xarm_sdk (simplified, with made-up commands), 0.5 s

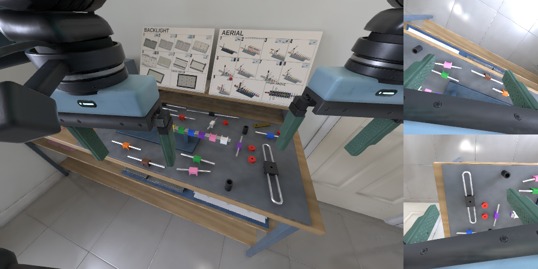R 393 -179 260, 0 0 -100, 0 100 0, 110. L 340 132 259, 0 0 -100, 0 100 0, 110. Base. Camera 209 8 431, 74 8 -67, 10 -99 0
right.set_servo_cartesian([393.2, -178.8, 260.4, 179.9, 0.0, 180.0])
right.set_gripper_position(850)
left.set_servo_cartesian([340.3, 131.9, 259.2, -180.0, 0.0, -180.0])
left.set_gripper_position(850)
base.move(0.0, 0.0, 0.0)

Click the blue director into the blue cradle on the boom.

right.set_servo_cartesian([393.8, -178.3, 260.3, 180.0, 0.0, 180.0])
left.set_servo_cartesian([340.8, 132.5, 258.9, -179.9, 0.0, -180.0])
base.move(36.1, 75.3, -3.8)
